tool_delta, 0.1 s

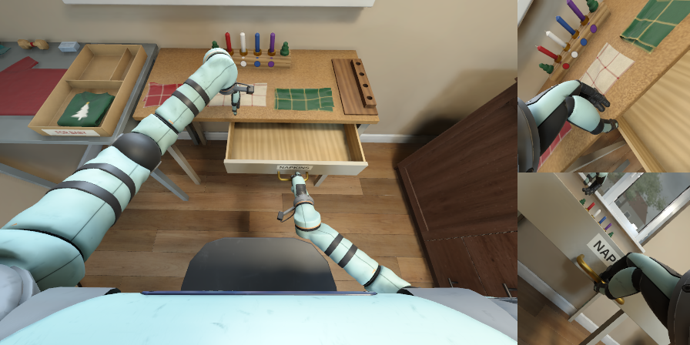R 134 649 277, 0 82 57, 0 -57 82, 0, tips 14 36 103, 18 44 106, 4 42 104. L -83 498 493, -1 98 -21, -5 -21 -98, 26, tips 12 -20 105, 18 -58 106, 3 -59 105. Base. Head 0 55. Camera 1313, 0 90 43, 100 0 0

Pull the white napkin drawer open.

R498493492500500500500t503527484i498477488m500494496 L500501500500500500499t500500500i500500500m500500500 B500500500
